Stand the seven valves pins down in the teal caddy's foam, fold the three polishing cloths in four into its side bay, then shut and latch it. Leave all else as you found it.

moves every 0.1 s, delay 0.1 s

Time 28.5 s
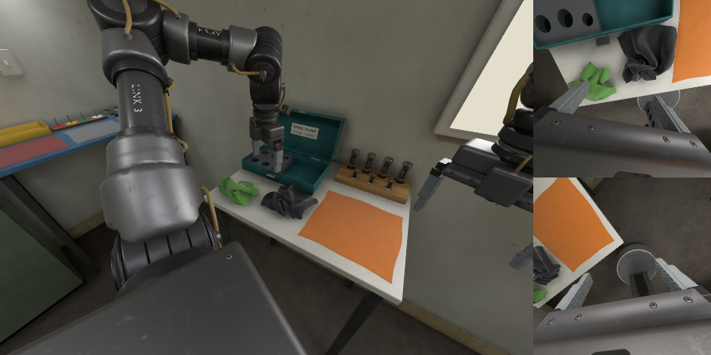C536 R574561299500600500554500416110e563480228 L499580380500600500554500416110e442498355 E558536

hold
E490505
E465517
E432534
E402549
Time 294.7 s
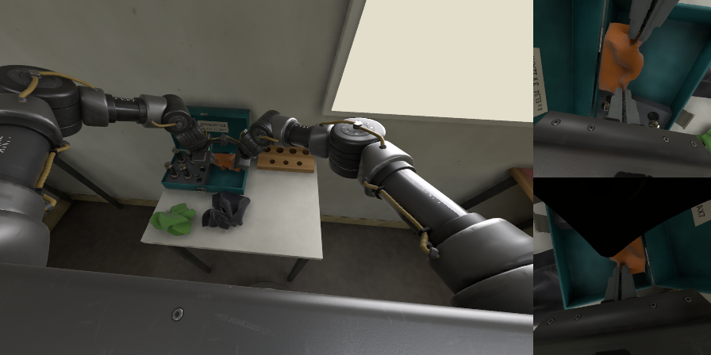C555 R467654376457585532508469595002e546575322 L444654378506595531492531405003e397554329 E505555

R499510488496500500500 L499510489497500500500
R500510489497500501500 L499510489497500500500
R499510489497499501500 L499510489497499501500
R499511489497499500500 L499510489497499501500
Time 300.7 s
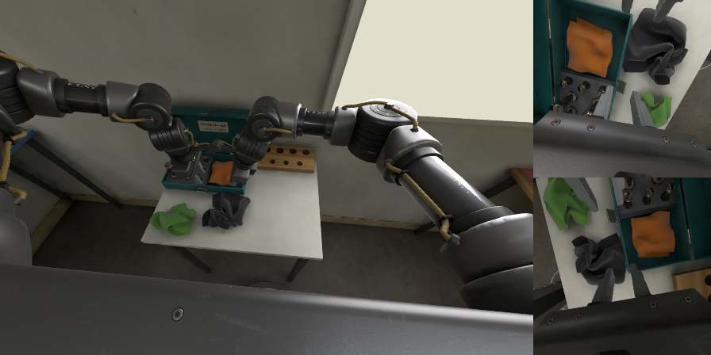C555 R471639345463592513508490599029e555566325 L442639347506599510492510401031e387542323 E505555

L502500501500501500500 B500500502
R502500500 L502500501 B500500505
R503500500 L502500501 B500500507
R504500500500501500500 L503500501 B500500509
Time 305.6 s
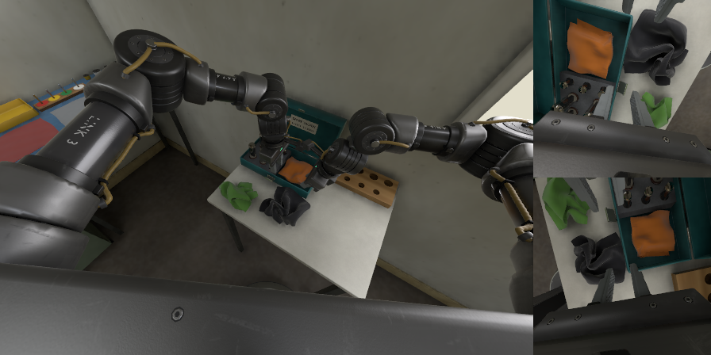C555 R533639344473592529554489584029e611567314 L509639359510599506447510416031e450544336 E505555

R495502503499490498500 L493503493498489499500
R494502503498488498500 L492503493498488499497
R494502503498487497500 L492503492497486499500
R495502504498486497500 L491504491497486499500
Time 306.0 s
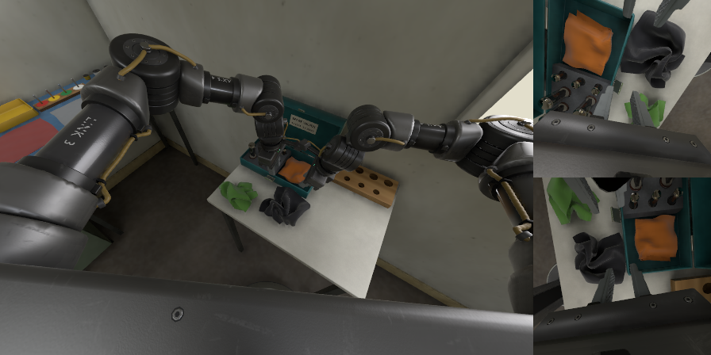C555 R531640345472593524543490590029e609567315 L506640357510599505458509410028e447546336 E505555

R495503504498485497500 L490504491497485499500
R494503504498484497500 L490505491497484499500
R493503505498483496500 L489505490496483499500
R493503505498483496500 L489505489496482498500
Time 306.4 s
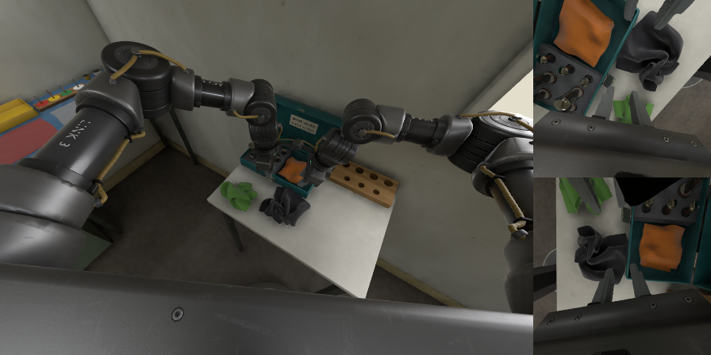C555 R529641346472595516524491597029e605566317 L503642353511599503477505403028e441548337 E505555

R493503505498483497500 L489505489496482498500
R493503504498483497500 L490505489496482499500
R494503504498483497500 L491506490496483499500
R494504504498484496500 L492506489496483499497e489506500
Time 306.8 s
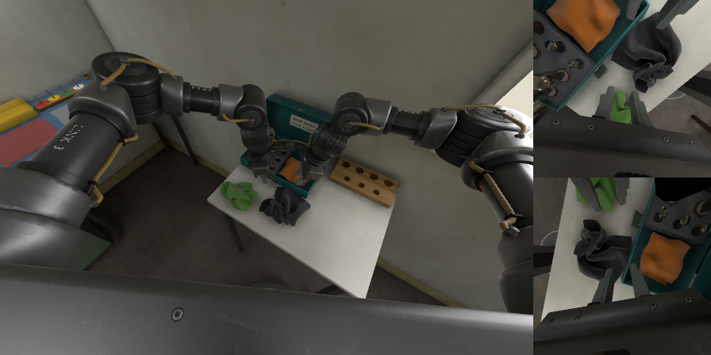C555 R527642348474596507500493600029e599564320 L499644349512599501501500400028e435552337 E505555

R494504504498484496500 L492506491497484499497
R493504503499485497500 L494506491497484499500
R494505503500485497500 L494507491497485498500
R494506503501485496500 L495507490497485498500
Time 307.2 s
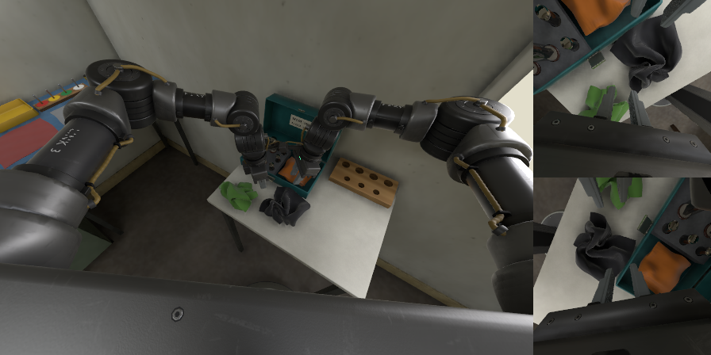C555 R524644350478598499478496598029e591562323 L496647346514599499523496403025e431555337 E505555

R494507504502485496500 L496508491497484498500
R493508504502485496500 L496510490497483498500
R493509503502484496500 L496511491497483498500
R492510503502483496500 L497511490497483498500
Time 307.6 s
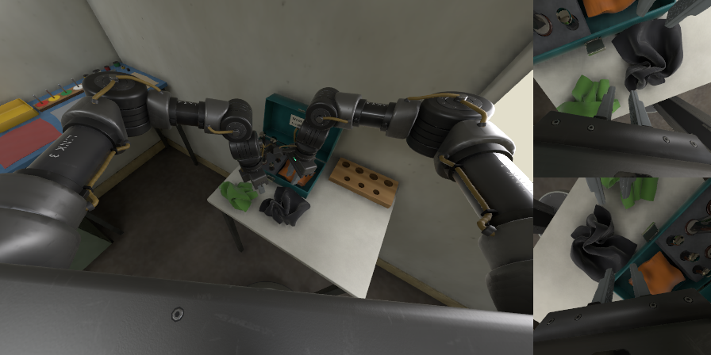C555 R522647351483599497458496591029e584562325 L494650342517599498544491411025e426560336 E505555

R492511503502483496500e478496503 L496512491497483498500
R492511503502484496500 L497512490496483498500
R493510503502485496500 L497512491497484498500
R493511502502485496500 L497512491497485498497
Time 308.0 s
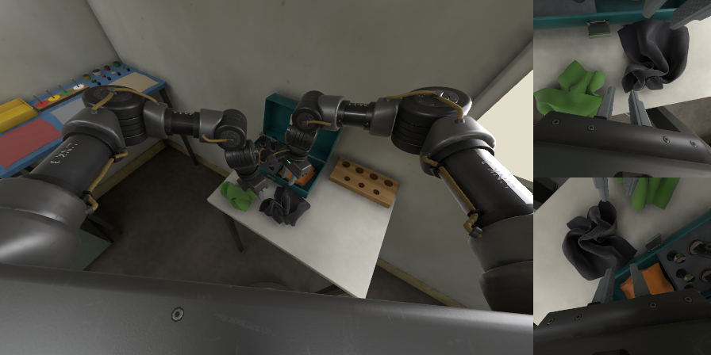C555 R519651352489599496439497579029e575560326 L493654338520598498563486423025e422566335 E505555

R493511502502486497500 L498511492498486499497
R494510502502487497500 L498511492497487499500e495509497
R495509502502488497500 L498509494498488499500
R495508502501490497500 L498509494498489499500
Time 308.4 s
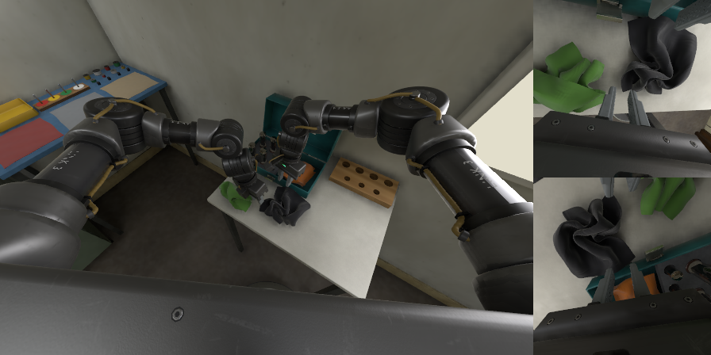C555 R516655353495600497425498566029e567561326 L492659335522598499576482438022e419571333 E505555

R495507501501492498500 L499507495499491499500
R497505501501493498500 L499505496499493499500
L500502498499496499500
L500501499
